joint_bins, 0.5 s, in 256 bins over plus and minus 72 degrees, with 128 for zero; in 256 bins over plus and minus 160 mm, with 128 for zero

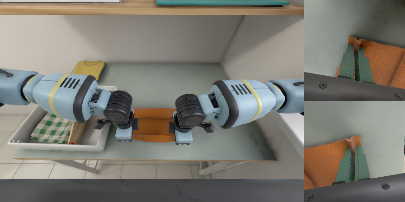R joints 114 32 -106 123 76 -78 3, 378 -105 797, 0 -1 -100, -100 -1 0, 5. L joints 120 29 -111 120 80 -72 3, 389 93 797, 0 -1 -100, 100 0 0, 4. Torso joints 380. Base. Head 0 52. Camera 198 0 1275, 62 0 -79, 0 -100 0

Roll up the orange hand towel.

135 126 138 106 151 121 104 0 135 127 137 111 149 120 107 0 129 128 128 128 128 128
